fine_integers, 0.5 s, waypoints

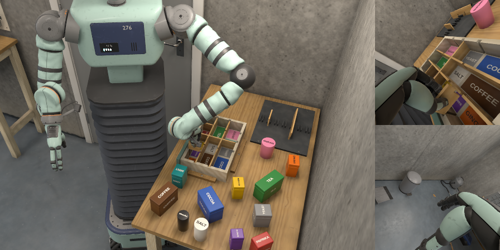R 427 -193 264, 0 0 -100, 100 0 0, 81, tips 13 -10 103, 18 89 104, 3 90 105. L 226 273 82, -5 2 -100, 85 -53 -5, 2, tips 13 -30 104, 18 -45 105, 4 -44 105. Base. Camera 1251 149 1136, -73 6 -68, 8 100 1
42746,-19309,26413,-22209,-22206,31,8060,1262,-1033,10330,1783,8897,10428,339,8962,10529,22553,27314,8229,-27136,-15018,493,159,1348,-3027,10388,1800,-4516,10505,379,-4377,10477,0,0,0

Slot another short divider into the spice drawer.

42713,-19285,26429,-22212,-22209,16,8060,1258,-1031,10331,1785,8896,10429,337,8961,10529,22525,27376,7536,-27131,-15040,469,0,1293,-3897,10120,1707,-4133,10321,379,-4077,10277,4,4,-5
